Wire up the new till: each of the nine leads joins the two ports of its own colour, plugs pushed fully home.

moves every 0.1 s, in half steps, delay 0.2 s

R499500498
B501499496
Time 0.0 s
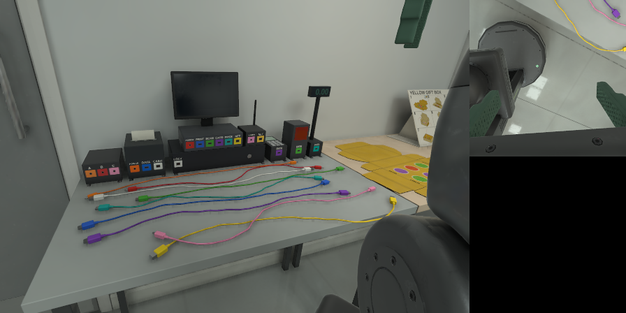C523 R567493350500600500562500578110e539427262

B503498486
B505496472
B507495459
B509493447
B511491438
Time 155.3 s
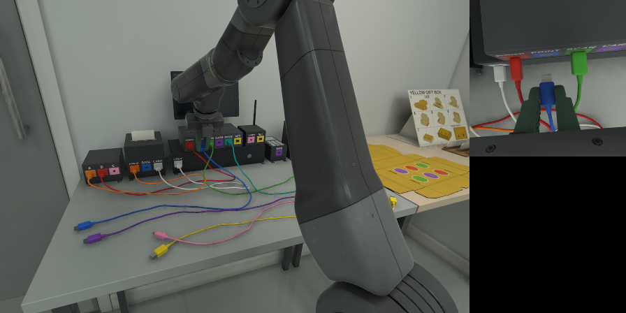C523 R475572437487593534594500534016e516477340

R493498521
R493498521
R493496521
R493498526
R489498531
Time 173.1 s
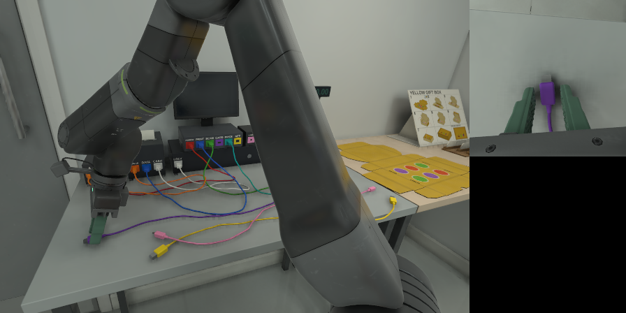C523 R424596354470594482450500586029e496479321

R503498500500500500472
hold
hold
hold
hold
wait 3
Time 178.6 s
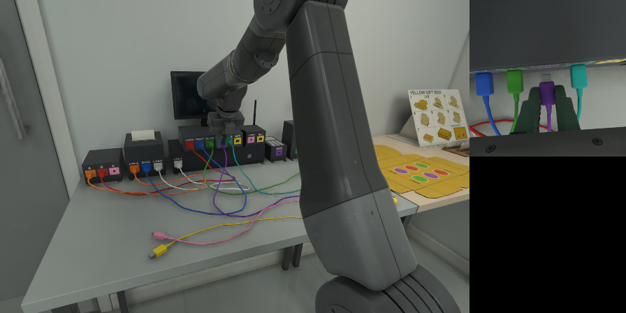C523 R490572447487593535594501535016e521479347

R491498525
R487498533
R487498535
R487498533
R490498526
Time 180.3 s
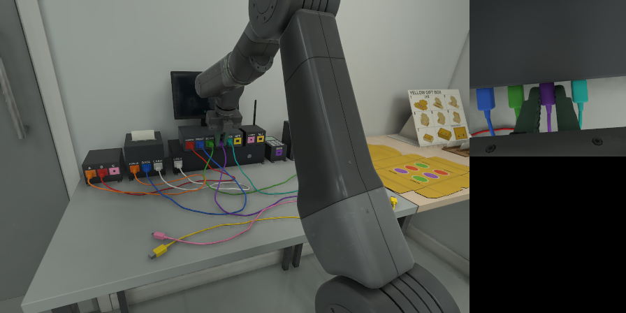C523 R489572450488593534594500534016e520480348

R502496493497500500510
R502496493497500500507
hold
hold
hold
hold
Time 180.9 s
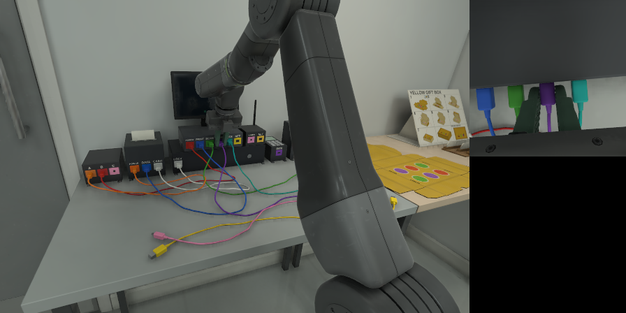C523 R490572449488594533594500534025e520480348

hold
hold
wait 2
R500500500
R501500502
hold
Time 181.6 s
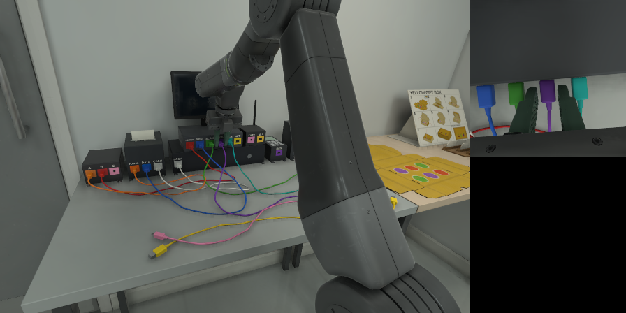C523 R490572449488594533594500534023e520480348

hold
hold
R502484493
R506470485500504500500
R515458470500516500500
R526456459500528500500
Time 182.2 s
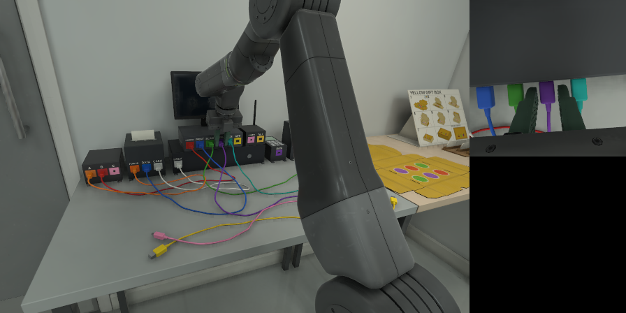C523 R490571449488594533594500534023e521480348

R544466463501534502500
R562482469500536500506
R573496476500538500500
R574506478500538500500
R574512478500536500500
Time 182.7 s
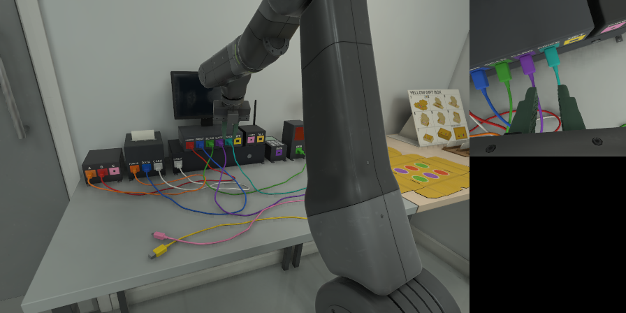C523 R499562441496594535600501510023e526473338

R573514476500536500500
R573516476500536500500
R571518477499536498500
R571518477499536498500
R571518477500536500500
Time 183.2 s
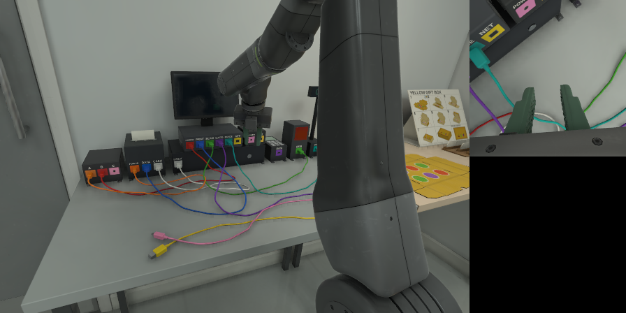C523 R519566435508594534597501475029e531470334

R571516477500536500500
R571518477500536500500
R573518476500536500500
R570518476500536500500
R570518476500536500500
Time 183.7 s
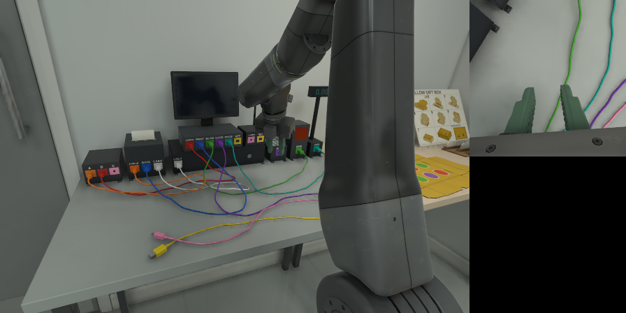C523 R538571429519594529583501444029e536470333

R570518476499536498500
R570518476499536498500
R570518476500536500500
R570518476500536500500
R570518476500536500500
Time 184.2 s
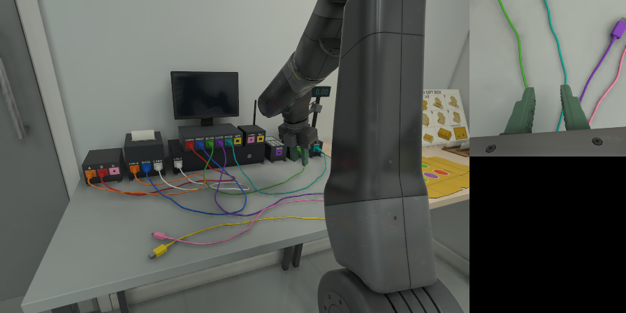C523 R557576423527594521559501420029e540470335

R569518474500536500500
R567518475500536500500
R566520477499536498500
R561520478499534498500
R548518480500526500500
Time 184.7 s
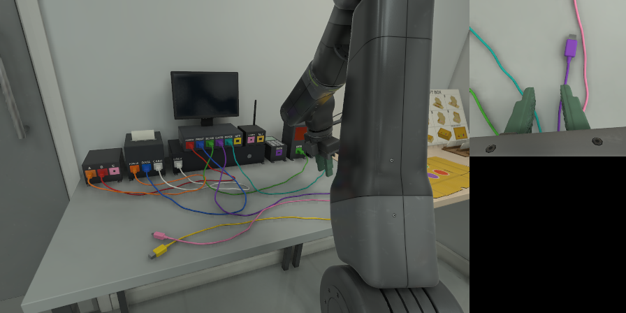C523 R576582417532594511529501404029e546471338

R532514485500518500500
R514508492500510500500
hold
hold
hold
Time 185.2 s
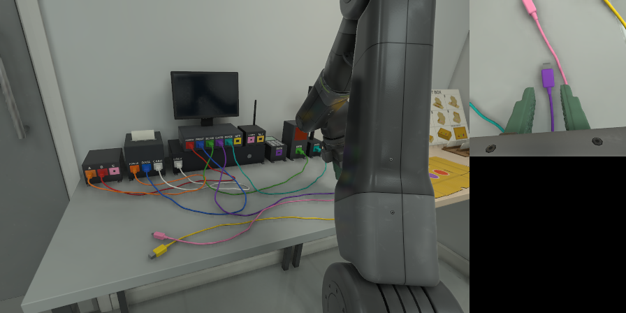C523 R588586413533594503507500400029e550473343

hold
hold
R498498497
hold
R499498498
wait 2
R507508499
R516518500500498497500
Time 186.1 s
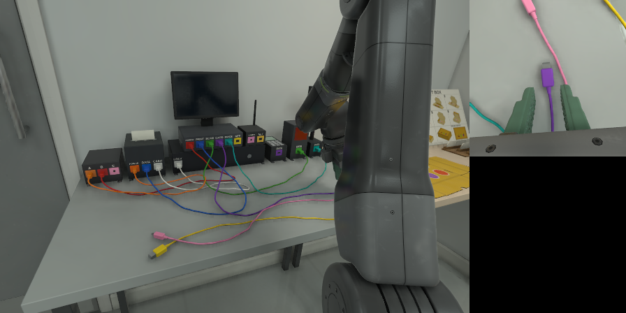C523 R587586413533594503507500400029e550473342

R520528500
R517532499500498500500
R510530500
R503524498
R500514497
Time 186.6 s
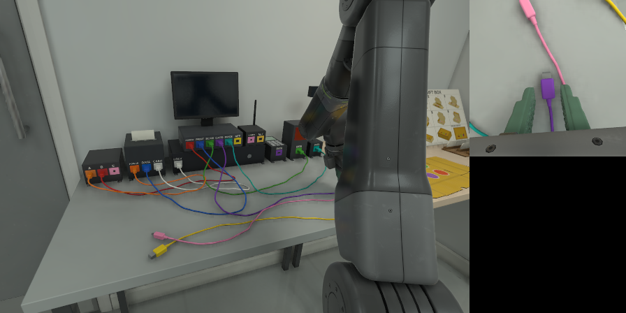C523 R591592413534594503509500400029e551475347

hold
hold
R499498498502500499472
hold
hold
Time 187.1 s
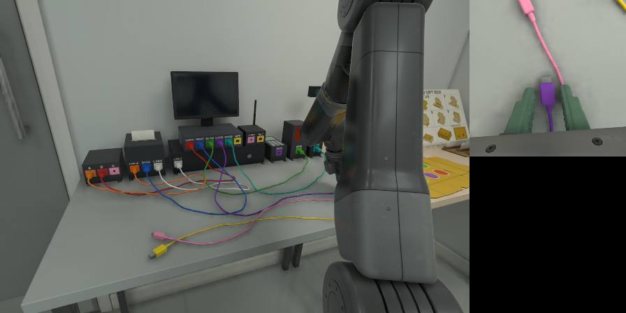C523 R592596413534594503509500400029e552476349

hold
hold
hold
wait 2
R499484498500496500500
R499468498500492500500
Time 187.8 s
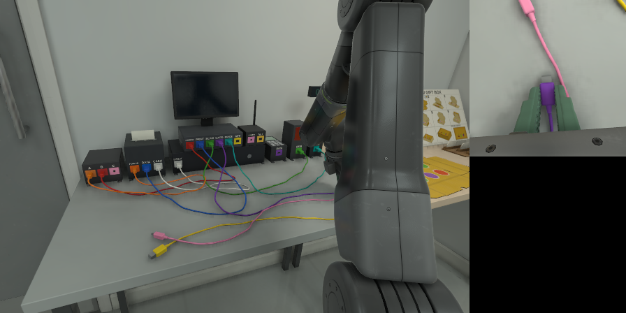C523 R592596413535594504509501400016e552476349

R498456501500482500500
R495456504500470500500
R488462514500464500500
R478474524502462499500
R473488534502462499500
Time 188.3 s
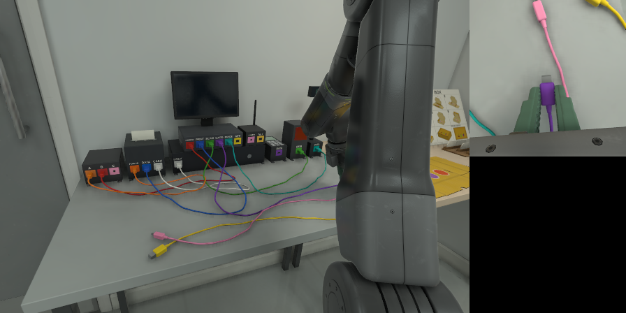C523 R591588414534594508522501403016e551473342

R470496536500464500500
R468498537500464500500
R467498539502462499500
R468498537502462499500
R468498537501464502500
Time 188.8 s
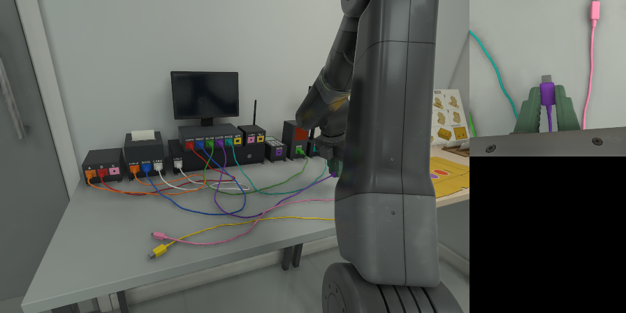C523 R584584423529594520555500416016e549472342

R468498537501464502500
R468498537502462499500
R467498536502462499500
R467498536500464500500
R467498536500464500500
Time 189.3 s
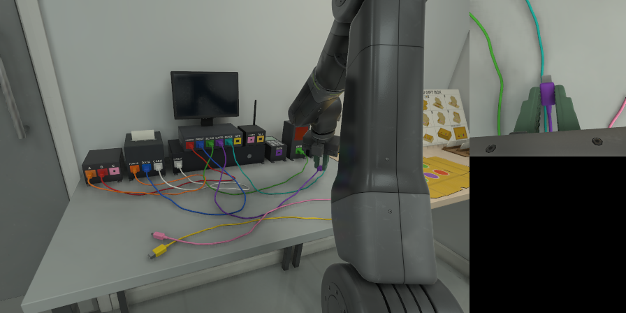C523 R576584434521593529580501441016e548474345

R467498536502462499500
R469498535503462500500
R469498535501464502500
R469498535500464500500
R466498534502462499500
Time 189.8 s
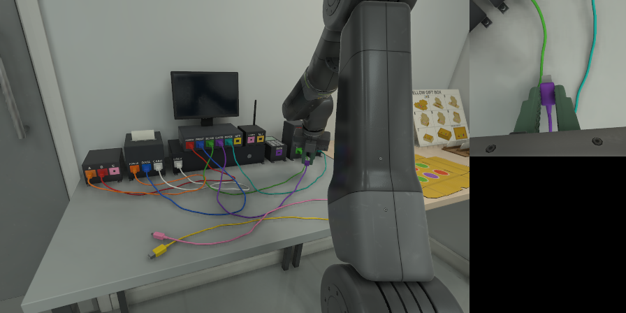C523 R566584445509593536597501475016e546477350

R466496534502462499500
R467498533500462500500
R467500533500462500500
R469502532502464499500
R477512528503466500500
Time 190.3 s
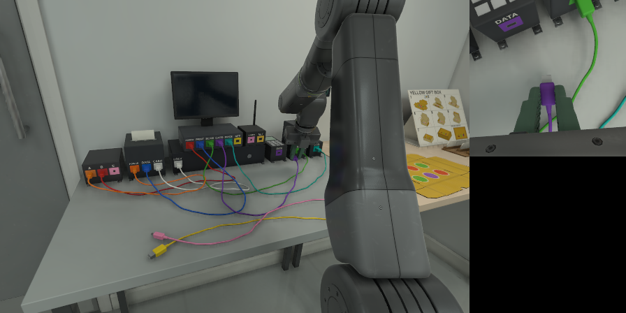C523 R558584454498593537600500507016e546480355

R483518524501470502500
R489514521500482500500
R491506517
R495500509
hold
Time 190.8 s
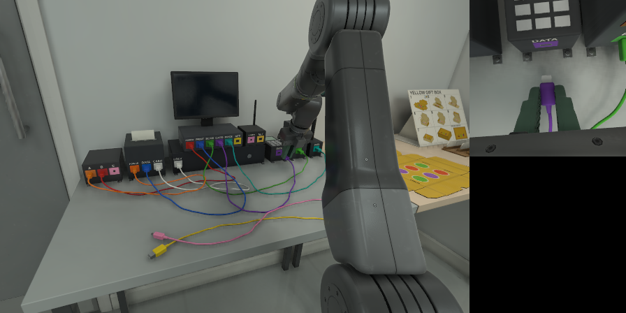C523 R552587462487593535594500534016e546485362

hold
hold
R497498512
R496500524
R493500526
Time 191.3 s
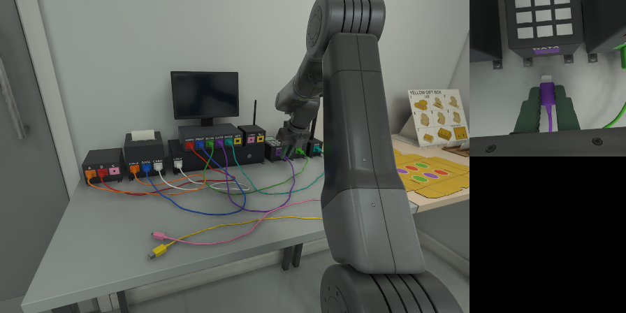C523 R552587464487593536594500534016e545487364

R493498523
R492498522
R492498519
R492498519
R490498526501500502500
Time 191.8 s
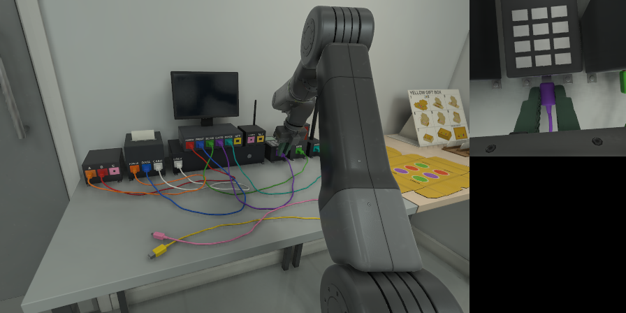C523 R550588470488593535594500534016e545490368

R489500529
R489500529
R489500529
R490500526
R497500512507502499500
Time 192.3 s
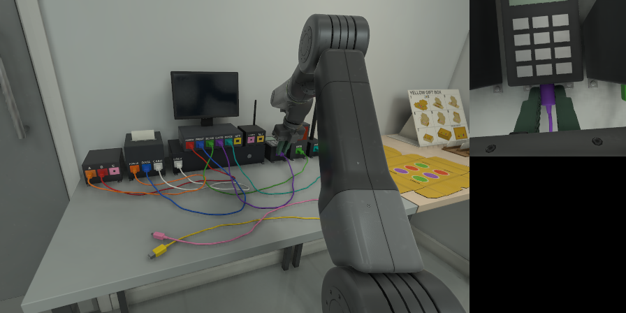C523 R549588472487594532594501535016e544493371

R502500499504502499500
R502500496
hold
hold
R499500498501500502510
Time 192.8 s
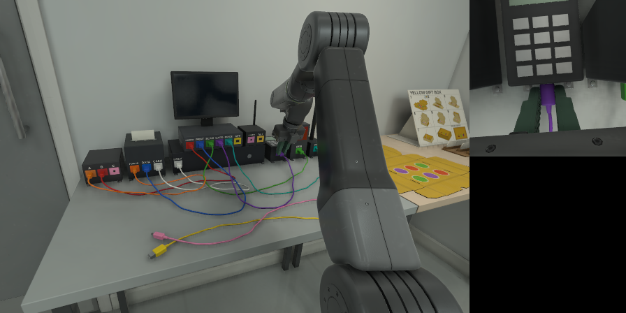C523 R549588472488594533594500535016e544492370

R499500498500500500507
hold
hold
hold
R500496497
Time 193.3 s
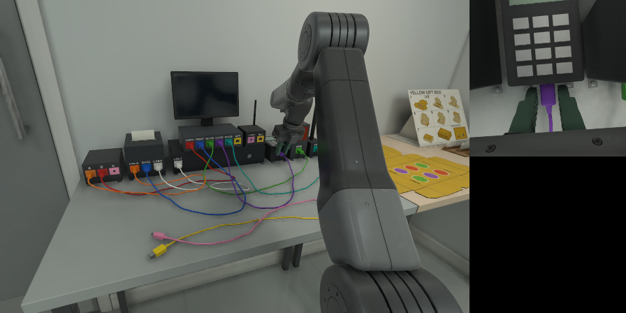C523 R549588472488594533594500535023e544492370

hold
hold
hold
R501484492501502502500
R506468482501506502500
R514456469500516500500
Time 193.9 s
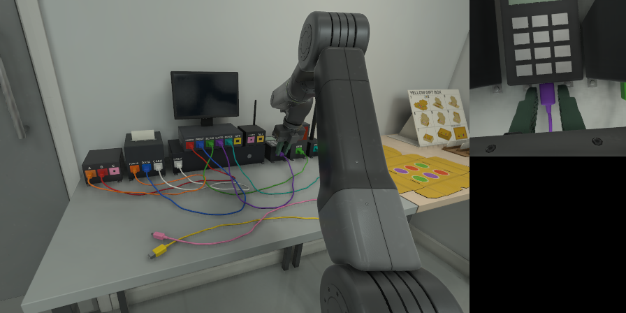C523 R550588472488594533594500534023e544492370

R522456457499528498500
R537470450500536500500
R551488452500538500500
R560500453500536500500
R560502453500536500500
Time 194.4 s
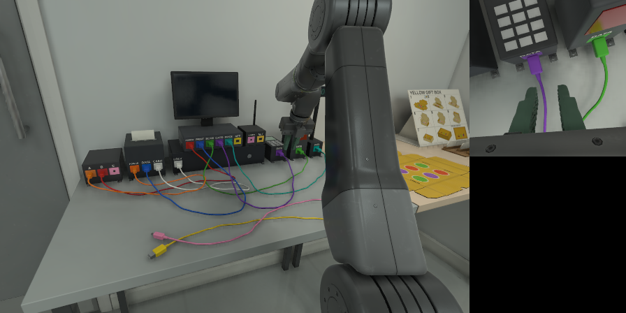C523 R557579462495593535599501512023e545483360

R561502452500536500500
R561506452499536498500
R563506453499538498500
R561504455500538500500
R561504452500536500500
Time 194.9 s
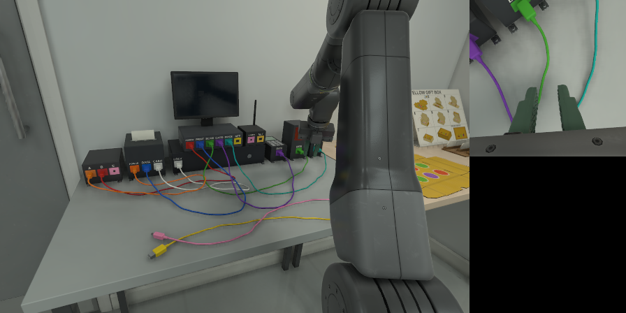C523 R573580450507594534598500478023e549478353

R560504450498536501500
R561506452498536501500
R560504453500536500500
R560504453499538498500
R560504450499538498500
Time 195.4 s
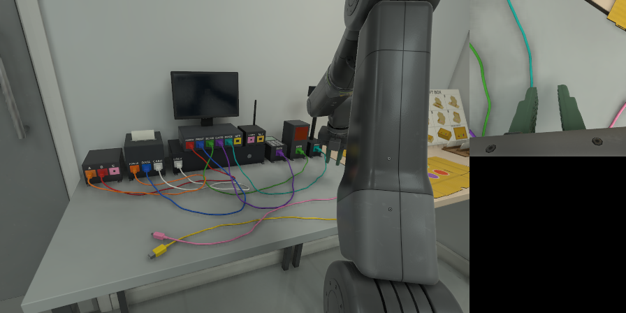C523 R590582437518594530584501446023e554476348

R560504450500536500500
R560504450500536500500
R559508452499536498500
R554510455499534498500
R541512465500526500500
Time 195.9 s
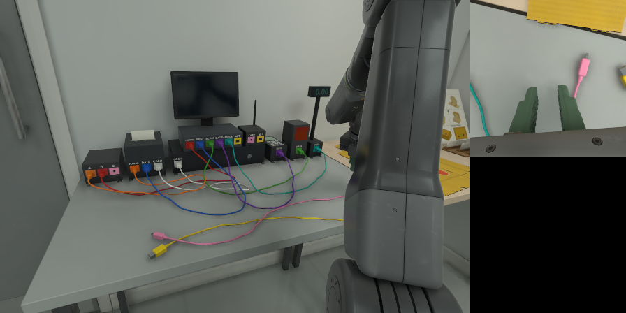C523 R607583424527594521561501420023e559474345

R526512475500518500500
R512508486500510500500
hold
hold
hold
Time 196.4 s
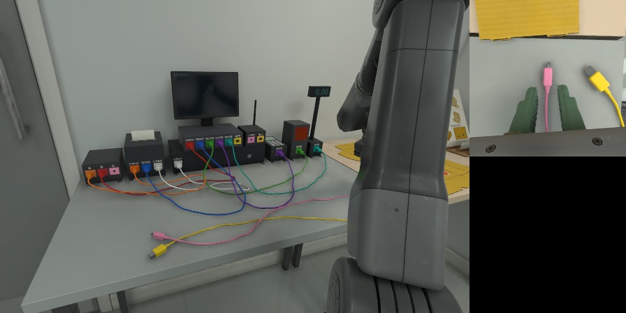C523 R615586417530594516545501411023e562475345

R505508503499506498500
R512518506499512498500
R516528508502516499500
R516532508502516499500
R511534504
R503528500
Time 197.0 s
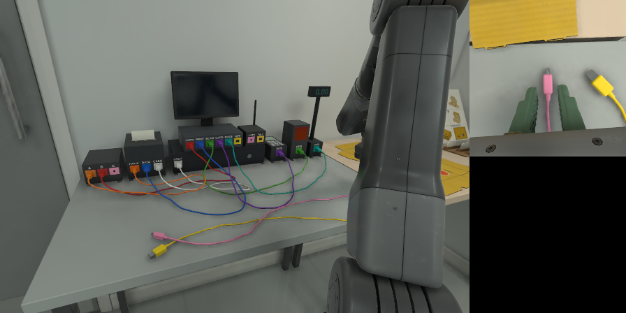C523 R617590419532594513538500407023e564477349

R498514497
R498504497
hold
R499498498500502500478
R499498498
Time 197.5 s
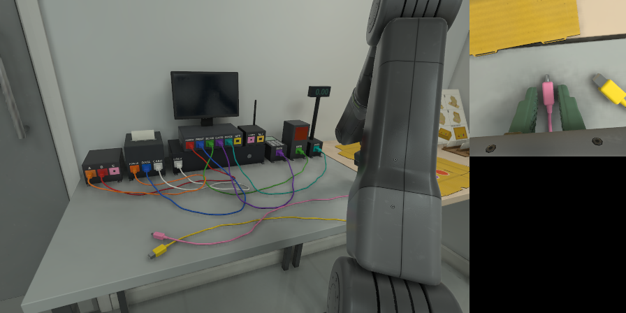C523 R619596420532594512535500406023e566480353

R499498498500500500500
hold
hold
hold
hold
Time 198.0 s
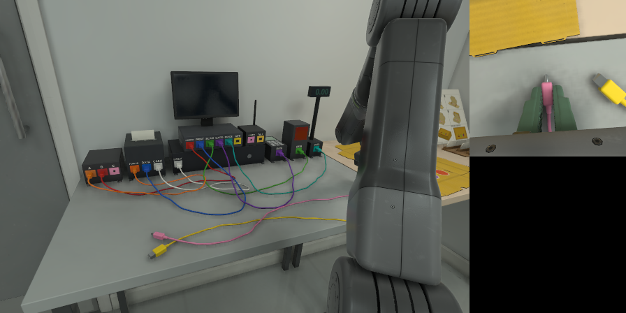C523 R619596420532594512534500406011e566480353

hold
R496482498500498500500
R492464499500496500500
R477444506500486500500
R460432511500474500500
R450420514500466500500
R445416515500464500500
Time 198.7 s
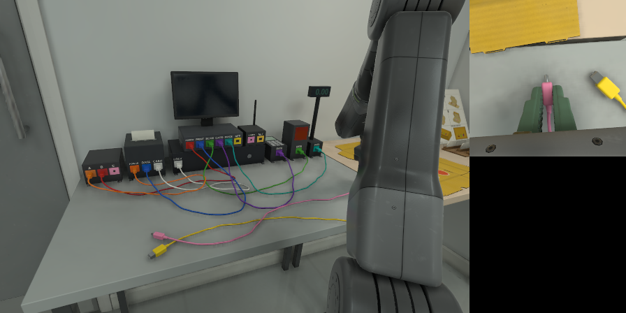C523 R615588421531594514541500409011e562476347

R445414515500464500500
R444414516500464500500
R440418517500464500500
R434424519500464500500
R425434521500464500500
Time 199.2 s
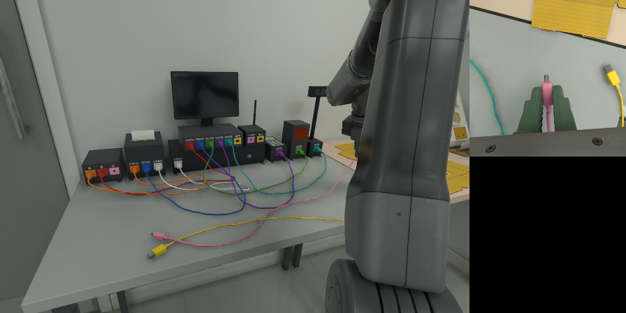C523 R602567425526594523567500425011e556470336

R416446523500464500500
R407462524501464502500
R403474525501464502500
R401486526500462500500
R400498528500462500500
